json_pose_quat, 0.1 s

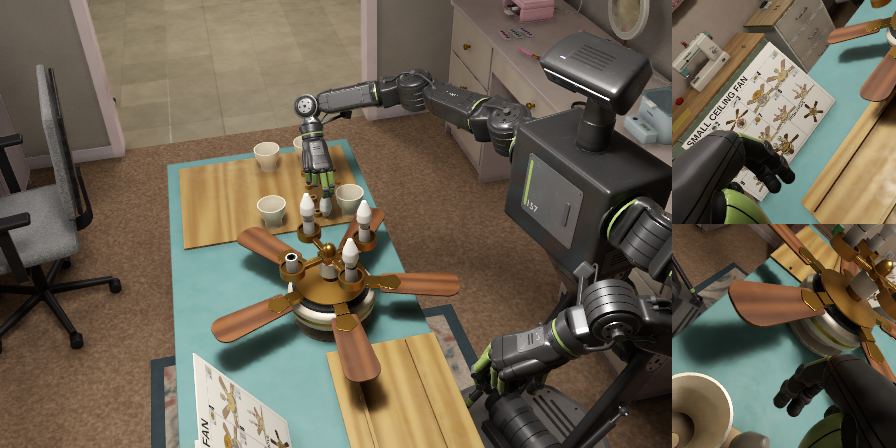R 351 -574 120, 0 0 -100, 20 98 0, 48, tips 15 16 124, 24 78 125, 7 79 125, -10 40 66, -22 39 59. L 433 346 368, 0 -1 -100, -82 57 0, 48, tips 15 -15 124, 24 -78 125, 6 -79 126, -9 -40 66, -22 -39 60. Base. Camera 916 843 1220, -30 -72 -63, -91 41 -4
{"right": {"position": [0.351, -0.574, 0.120], "rotation": [0.002, -0.102, -0.995, 0.002], "gripper": 0.048, "thumb": [0.015, 0.016, 0.124], "index": [0.024, 0.078, 0.125], "middle": [0.007, 0.079, 0.125], "ring": [-0.010, 0.040, 0.066], "little": [-0.022, 0.039, 0.059]}, "left": {"position": [0.433, 0.346, 0.368], "rotation": [0.001, 0.464, -0.886, 0.003], "gripper": 0.048, "thumb": [0.015, -0.015, 0.124], "index": [0.024, -0.078, 0.125], "middle": [0.006, -0.079, 0.126], "ring": [-0.009, -0.040, 0.066], "little": [-0.022, -0.039, 0.060]}, "base": [0.000, 0.000, 0.000]}

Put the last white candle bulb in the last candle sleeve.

{"right": {"position": [0.350, -0.575, 0.104], "thumb": [0.014, 0.015, 0.125], "index": [0.024, 0.079, 0.125], "middle": [0.006, 0.079, 0.125], "little": [-0.022, 0.039, 0.060]}, "left": {"gripper": 0.049, "thumb": [0.015, -0.014, 0.124], "little": [-0.021, -0.039, 0.059]}}
